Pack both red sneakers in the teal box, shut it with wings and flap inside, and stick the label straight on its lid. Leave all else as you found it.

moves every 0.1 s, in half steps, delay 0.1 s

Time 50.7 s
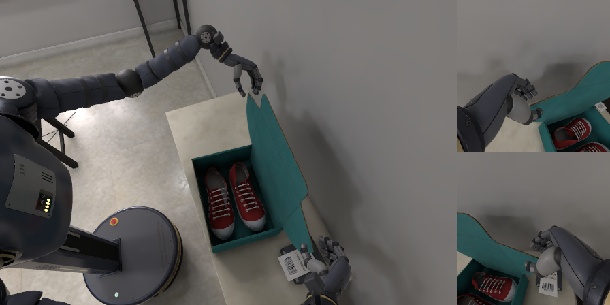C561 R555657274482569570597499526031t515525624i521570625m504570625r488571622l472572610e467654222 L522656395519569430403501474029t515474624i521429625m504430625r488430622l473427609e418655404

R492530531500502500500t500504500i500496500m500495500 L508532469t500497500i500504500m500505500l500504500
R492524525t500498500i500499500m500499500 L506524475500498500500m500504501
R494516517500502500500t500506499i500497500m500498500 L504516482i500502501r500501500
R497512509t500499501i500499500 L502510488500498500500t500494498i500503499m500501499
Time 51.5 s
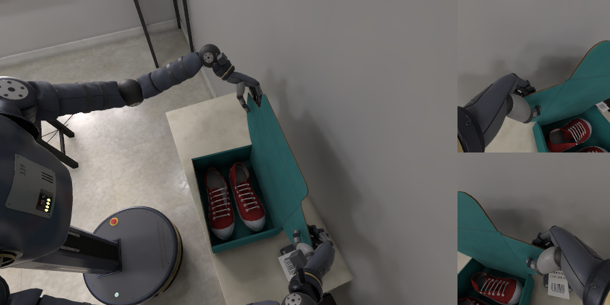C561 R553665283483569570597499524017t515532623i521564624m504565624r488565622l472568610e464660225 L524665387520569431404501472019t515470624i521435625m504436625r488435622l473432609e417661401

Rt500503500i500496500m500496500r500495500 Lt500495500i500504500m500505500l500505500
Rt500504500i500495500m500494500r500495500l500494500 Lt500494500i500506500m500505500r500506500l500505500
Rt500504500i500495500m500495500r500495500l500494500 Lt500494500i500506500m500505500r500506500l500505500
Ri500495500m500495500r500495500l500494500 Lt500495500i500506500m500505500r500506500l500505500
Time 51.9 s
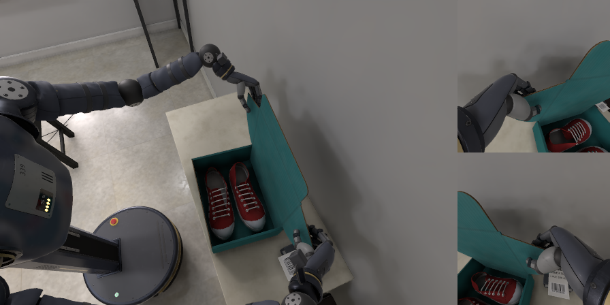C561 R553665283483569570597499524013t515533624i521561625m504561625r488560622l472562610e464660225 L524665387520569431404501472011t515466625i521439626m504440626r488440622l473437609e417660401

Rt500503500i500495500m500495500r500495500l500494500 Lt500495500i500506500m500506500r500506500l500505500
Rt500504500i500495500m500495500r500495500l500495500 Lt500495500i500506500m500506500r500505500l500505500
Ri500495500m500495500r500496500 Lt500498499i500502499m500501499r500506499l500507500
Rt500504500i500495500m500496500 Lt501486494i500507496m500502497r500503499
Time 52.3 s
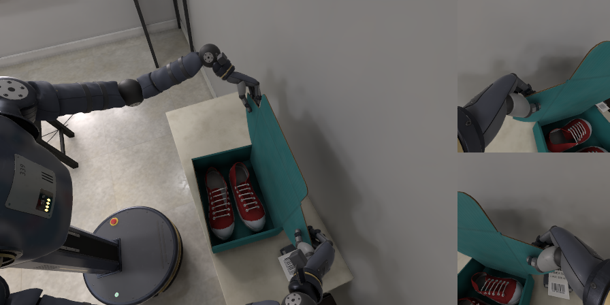C561 R553665283483569570597499524003t515537624i521555626m504554626r488554622l472555610e465660225 L524665387520569431404501472001t515462625i521446626m504446626r487447622l473444609e417660401

Rt500506498i500497499m500498499l500497500 Lt503473487i499512494m500505496r501504498
Rt502519492i499491495m500496497r500497499 Lt504466482i499515492m500508496r501505498
Rt504530485i499485492m500493495r500495498 Lt504468484l500502499
Rt504530484i499484491m500492495l501498499 Li498516493r501505498
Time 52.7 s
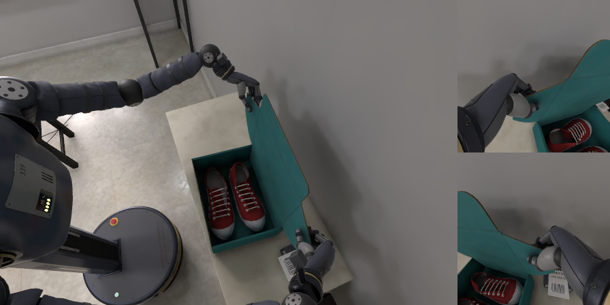C561 R553665283483569570597499524000t515539624i521552625m504553626r488552622l472551610e465660225 L524665387520569431404501473000t516460624i521447625m504447624r487448622l473448609e417661401

Rt504530485i498483492m501491496r501495498l501497499 Li497516493m501507497r501505498
Rm501491496r501495498
R498498499500504500500t503529485 L497500501500496500500
R494498498500510500500t503530485i497482492 L494500498500490500500
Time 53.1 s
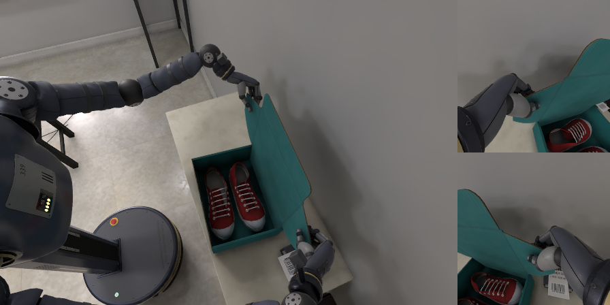C561 R553665283483570570597499525000t516540624i523552625m504552625r487551622l472550609e464660225 L524665387520569431404501473000t516459624i520447625m504447625r487449622l472450609e417661401

R491498497500518500500 L491500497499482502500
R486498498500524500500 L487500496499476502500
R484500497500530500500 L485500495500470500500
R484500497502534501500 L484500492500464500500
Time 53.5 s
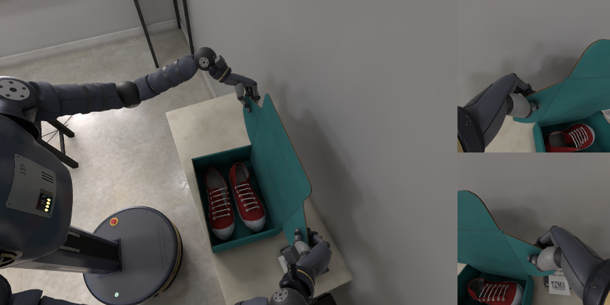C561 R551665283492569571599499513000t515540624i518552625m503552625r487551622l471550609e461664223 L523665386528569434408501461000t516459624i520447625m504447625r487449622l473449609e413664401

R482502498501536503500 L482500492498462499500e471526499
R481502500499538502500 L482502490498462499500t503469484r501506497
R479502501500538500500 L482502490497462501500
R479502501502538501500 L485502489497462501500
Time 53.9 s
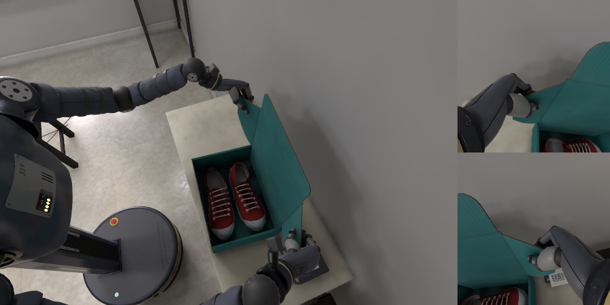C561 R548665282511569571599498487000t515539624i518551625m503551625r487551622l471551610e454671221 L520665385546569444421502438000t516460624i521448625m504448625r487448622l473448609e407670400

R480502502502538501500 L485502489498462499500
R480502504502538501500 L485502487498462499500
R479504506502538501500t503531484i502485493m501493496r501495498l500497499 L484502486498462499500i499514494m501506497l501503499
R479504508502538501500 L484504484498462499500
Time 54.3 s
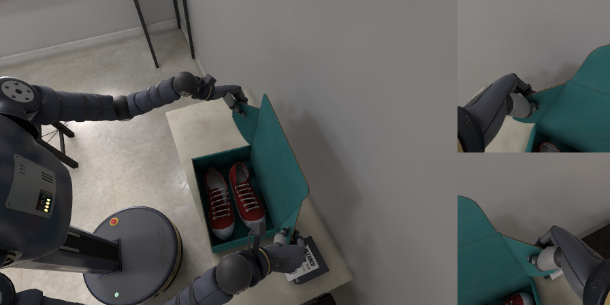C561 R544665283530568567592498460000t515539624i518551625m503551625r487551622l472551610e449678225 L517665382560568458441502419000t516460624i520448625m504448625r487448622l473448609e406676394

R478504510502538501500e487520538 L485504482498462499500
R477504511502538501500 L486504479499460497500
R476506515503538499500 L485506474499460497500
R473506518503538497500 L487506470497462497500e516512453
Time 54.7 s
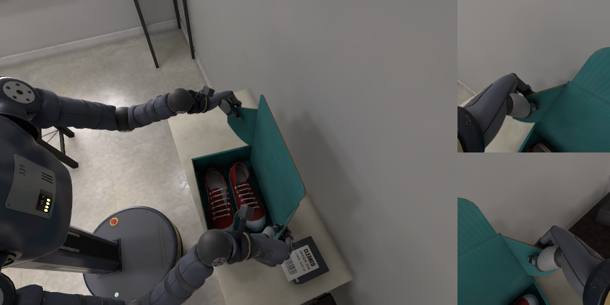C561 R540665284548567557578497437000t515539624i517550625m504551625r487551622l471551610e446682233 L514665379570567475465503406000t515460624i519449625m505448625r487448622l473447609e407681385

R469508523503538497500e487512544 L486508466497462495500e518504466
R470508528506538496500e490508543 L487508462498464493500e518500470
R468510527507534492500i503483492r501495497l500499500 L488510460499466489500e514504463
R466514527508530488500 L483514461499468485500e504512457
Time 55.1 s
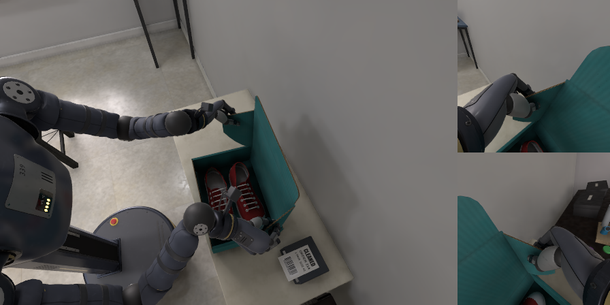C561 R534666288565563543557497418000t515540624i517552625m504552625r487551622l471549609e443685243 L510666373577563496492503400000t516460624i519448625m505448625r487448622l473449609e411683377

R462520519510526482500t502530485r501496498l502500500 L476520465500474481500
R459526510509518478500 L470526471504482476500t502470484i501516492
R457534503509508473500 L465534478506492470500
R457540496510502470500 L461538483508500469500
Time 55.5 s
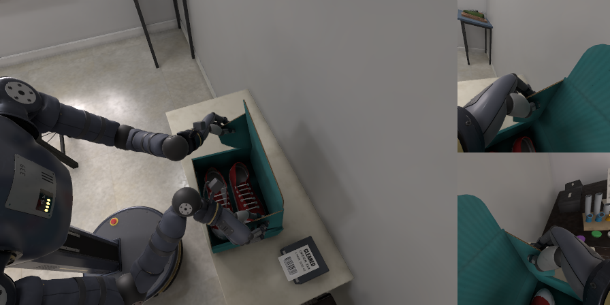C561 R527669290580551532539496408000t515540623i518553625m504551625r488549621l473549609e434690247 L505669367585551513513503401000t516459624i522447626m505447625r487449621l474451608e407687370

R456546492509496467500e434526438 L461540485511504468500
R461548489507492466500t501529485i502481491r500498499 L462542487511508466500
R468546489504490470500 L468540487512510470500e429518519
R473542493504490476500 L474536489512510477500e444512515
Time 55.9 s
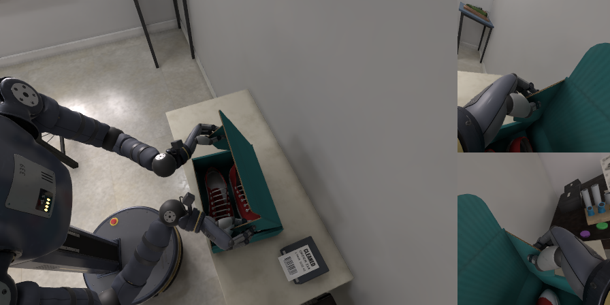C561 R518676288590527534538492408000t516540623i518553625m504551625r488549621l473549609e421696236 L496676365595528515514507401000t518459624i528447625m505448625r488450621l474451608e392693373

R482534498502492482500 L482528492508508482500e466506514
R487524500501494490500 L490518492506506489500i491518491l499499500
R495514503499496496500t499529485i500482491 L498508493504504495500
hold
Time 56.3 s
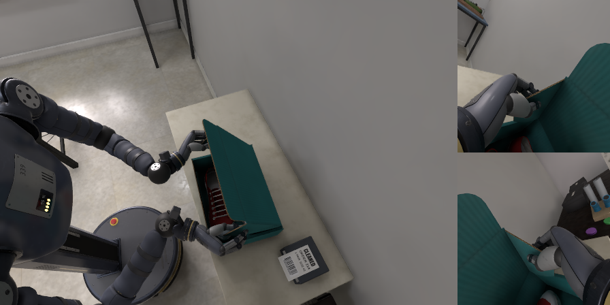C561 R513681286591513539540489409000t516540623i520553625m504551625r487549621l473549609e414697229 L492682364598513513511511401000t518459624i527446625m505448625r488450621l473451608e383695375

Lr501506497
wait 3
Lt501477490i497515494m500505498r501504498
Rt498529485i500481491r501499500 Lt500492497i499505498m500502499r500501499
Lt500501500i500499500m500499500r500499500l500499500
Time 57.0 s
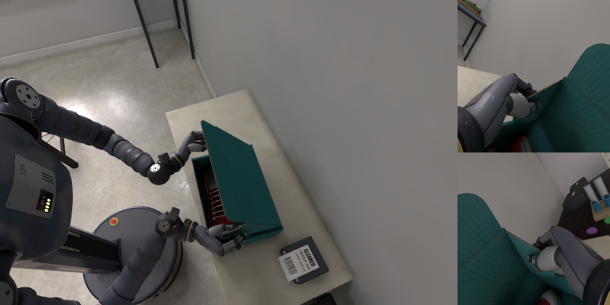C561 R513681286591512539540488409000t516540623i519553625m504551625r487549621l473549609e414697228 L491682363599512512511512401000t516459624i522446626m505447625r487450621l473450608e383695376

Lt500502500i501498500m500498500r500498500l500498500
Rt497529485i497483492 Lt500502500i501498500m500497500r500497500l500497500
Lr500498500
Rt496529485i495485494 L502502501t500503500i500498500m500497500r500497500l499496500
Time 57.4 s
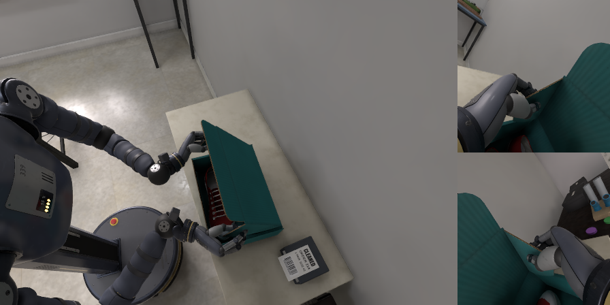C561 R513682286591512539540488409000t517540624i528553625m504551625r488549621l473549609e414697228 L492682363599512512511512401004t516461624i524441626m505443625r487446621l473447608e383695376

Ri491489495r500498499 L500500500t499505500i499498499m500496500r500495500l499493500
Ri492486494 L494496498i498498499m500496500r500494500l499493501
Ri495482491m501492496 L482486496502502501500t499507501i498495499m499493500r501489500l500491501
Rt499528486i498480491r501496498 L470476494506504502500i498495499m499496500r500493500l500493501
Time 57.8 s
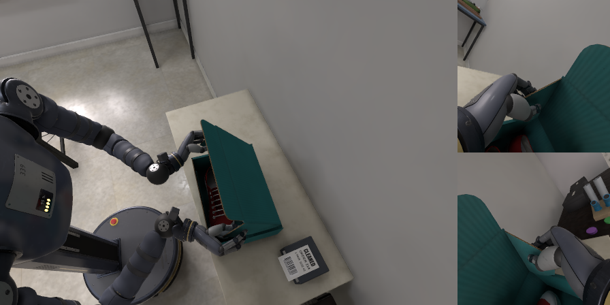C561 R513681287591512539540488409000t515541623i522554626m503552625r487550622l473549609e414697228 L490681363599513511510512401013t515466624i522438625m505439625r487440621l472440609e382695376

Ri496482492 L461468498509510503500t500507500i499494500m500494500r500493500l500491500
L459462503513518504500t500504500i500498501m500498500r500498500l501495500
Ri498481491r500497499 L471458518516522508500t500506500i500495501m500494500r500494500l501493500e468472572
L486454531520524509500t500504500i500497500m500497500r500497500l500496500e476458587
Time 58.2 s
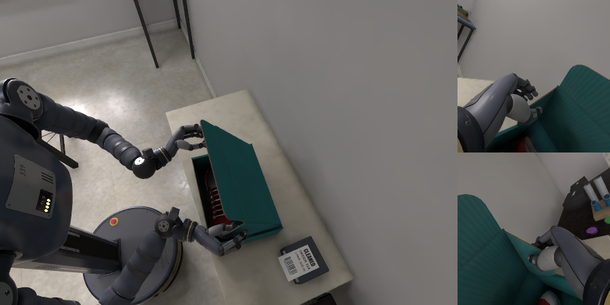C561 R513681287591512539540488409000t515540623i521554626m504552625r488550621l473549609e414697228 L482674363599515503500520402026t515473625i521432626m504433625r487432621l472430609e376694382

L496454543523526508500t500506500i500495500m500494500r500494500l500494500e479446596
Ri500480490 L503452549523528508500t500503500i500498500m500498500r500498500l500498500
L506452551523528508500t500506500i500495500m500495500r500495500l500495500
L509450549525528508500t500503500i500497500m500497500r500497500l500497500
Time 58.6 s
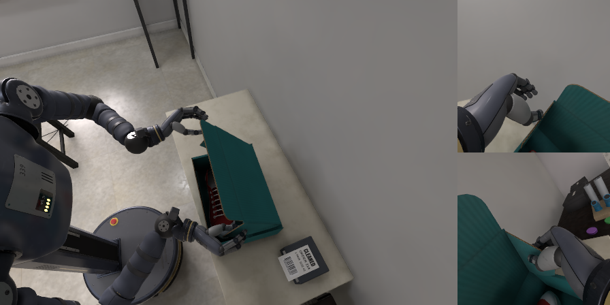C561 R513681287591512539540488409000t514540623i520553625m504552625r487550622l473549609e414697228 L482664371597522487479535409036t515479625i521428626m504427625r487427622l473425609e371682402

L515450539525528508500t500506500i500494500m500494500r500494500l500494500
L521448526523528508500t500503500i500497500m500497500r500497500l500497500
L531448514522526509500t500506500i500495500m500495500r500495500l500495500e513420555
L535448507522526509500t500503500i500497500m500497500r500497500l500498500
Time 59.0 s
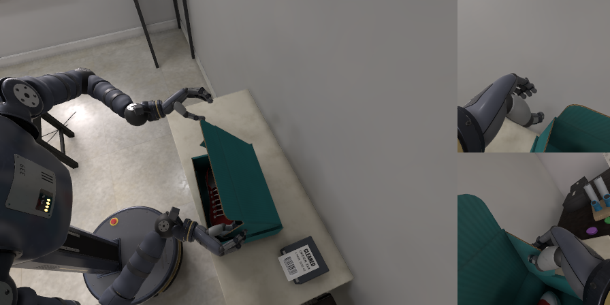C561 R513681287591512539540488409000t514540623i521553625m504552625r487550622l473549609e414697228 L485653378590532471459548423047t515484625i521422626m504422625r487421622l472419609e368665419

L537450502523528508500t500506500i500494500m500495500r500495500l500495500
L537452495525528508500t500503500i500497500m500497500r500497500l500497500
L538458481525528508500t500505500i500495500m500495500r500495500l500495500
L539466464522528509500
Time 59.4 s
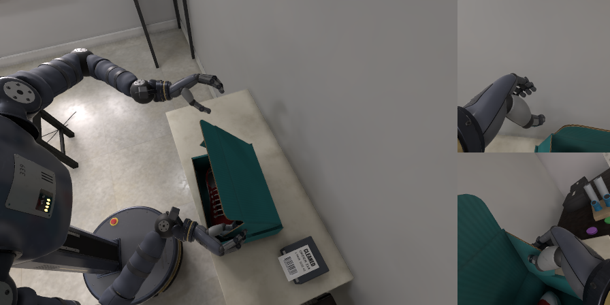C561 R513682287591512539540488409000t514540623i521553625m504552625r487550622l473549609e414697228 L493643377581543461441557443058t515490625i521416626m504417625r487416622l472413609e373650427

L538474449522528509500t500505500i500495500m500495500r500495500l500496499
R502504501 L537480439523528508500
L536484430523526508500
L534486423522526509500t501504500i500496500m500496500r500496500l500497499e573460490
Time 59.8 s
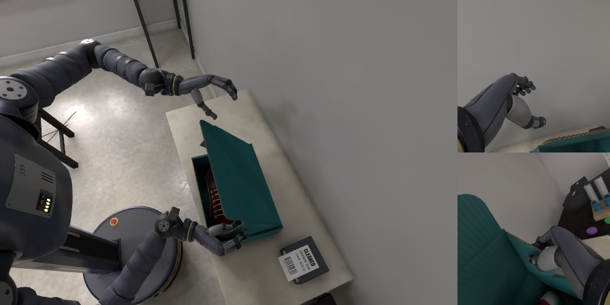C561 R513682287591512539540488409000t514540624i521553625m504552625r487550622l473549609e414697228 L500638365569555453428561467068t514495625i521411626m504411625r487411622l472409609e385642428

L528490408520524509500e580458482
L524492396521522507500t500505500i500496500m500496500r500496500l500497499
L519492386519522506500m500497500l500498499
L516492381517522506500
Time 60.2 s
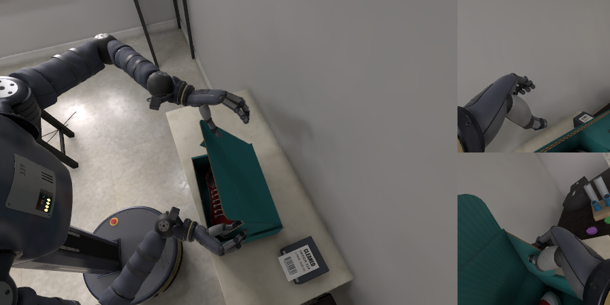C561 R513682287591512539540488409000t514540624i521553625m504552625r487550622l473549609e414696228 L506636344556567451421560490077t515500625i521407626m504407625r487406622l472406607e402634424

L512496382517520506500e584468450
L509500391516518508500
L494510416510514508500
Rt501529486i499481491m501493497r501496498 L479524443506510506500
